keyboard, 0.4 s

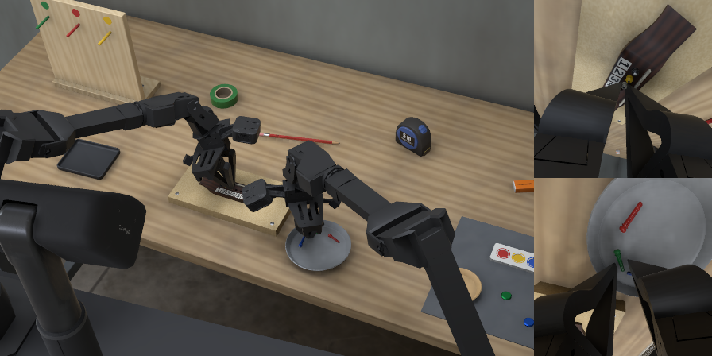R -21 1297 1098, -1 100 0, 13 0 -99, 14. L -167 1272 1210, 32 94 -12, 21 6 98, 6. Camera 1314, -5 72 69, 100 8 0

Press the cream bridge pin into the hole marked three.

R> x14 L> z15
